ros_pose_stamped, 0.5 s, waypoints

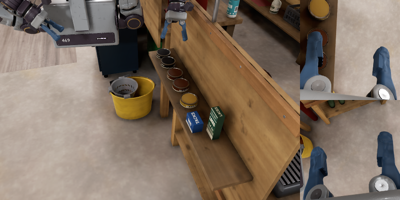R 243 -66 269, 7 69 -72, 99 1 11, 72. L 278 366 246, 59 -15 -79, 0 -98 18, 72. Base. Camera 1144 184 738, -73 7 -68, 10 99 0
right_pose: {position: {x: 0.2434, y: -0.0661, z: 0.2691}, orientation: {x: -0.636, y: -0.674, z: -0.299, w: 0.230}}
right_gripper: {position: 0.0720}
left_pose: {position: {x: 0.2779, y: 0.3663, z: 0.2460}, orientation: {x: 0.946, y: 0.026, z: 0.312, w: 0.085}}
left_gripper: {position: 0.0720}
base: {forward: 0.0000, left: 0.0000, turn_left: 0.000}

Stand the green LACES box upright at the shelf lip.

right_pose: {position: {x: 0.2437, y: -0.0662, z: 0.2693}, orientation: {x: -0.636, y: -0.674, z: -0.298, w: 0.230}}
left_pose: {position: {x: 0.2781, y: 0.3662, z: 0.2460}, orientation: {x: 0.946, y: 0.026, z: 0.312, w: 0.085}}
base: {forward: 0.1256, left: 0.0087, turn_left: -0.282}
